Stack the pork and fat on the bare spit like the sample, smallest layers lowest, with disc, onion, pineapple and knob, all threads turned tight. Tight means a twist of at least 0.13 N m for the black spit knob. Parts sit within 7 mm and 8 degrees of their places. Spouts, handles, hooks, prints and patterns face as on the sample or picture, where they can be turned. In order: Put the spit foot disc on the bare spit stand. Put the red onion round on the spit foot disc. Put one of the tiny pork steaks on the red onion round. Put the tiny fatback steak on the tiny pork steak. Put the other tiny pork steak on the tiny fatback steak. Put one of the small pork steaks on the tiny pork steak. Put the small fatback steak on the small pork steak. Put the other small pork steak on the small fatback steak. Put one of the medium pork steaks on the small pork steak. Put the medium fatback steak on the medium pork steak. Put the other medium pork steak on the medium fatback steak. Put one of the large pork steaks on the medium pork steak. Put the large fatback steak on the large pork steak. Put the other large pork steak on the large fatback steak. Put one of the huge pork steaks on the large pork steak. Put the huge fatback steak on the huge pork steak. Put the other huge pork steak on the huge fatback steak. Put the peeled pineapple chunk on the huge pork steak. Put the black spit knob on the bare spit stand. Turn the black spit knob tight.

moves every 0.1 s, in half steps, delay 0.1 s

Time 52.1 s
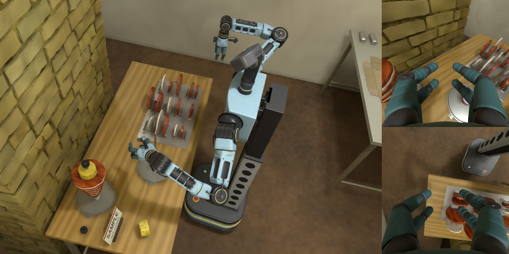C551 R577806639500600500498500400050t519467631i519533631m481533631r481467631e652757624 L470802457446548569579500562026t519521631i519479631m481479631r481521631e563818407

R502434501e499446502 L501434498e494442498
R503440500e500446500 L500440500e497444498
R501446498e500448500 L500446500e500448500
R501448498e500448500 L503448500e502448501
R501446498e500448500 L503446500e500448500
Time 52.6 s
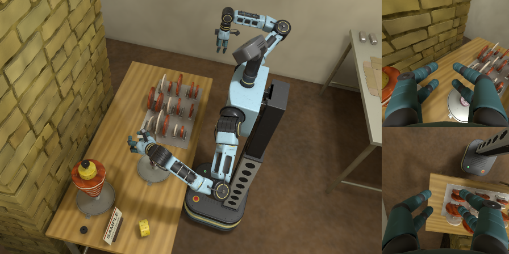C551 R577793639500600500498500400050t519467631i519533631m481533631r481467631e651746624 L469789457446548569579500562026t519521631i519479631m481479631r481521631e562806407

R503448500e500448500 L503448500e500448500
R503448500e500448500 L502448501e500448500
R502450501e500448500 L501450498e502448501
R502448501e500446500 L501446498e500448500
R500450500e500448500 L501450498e502450501
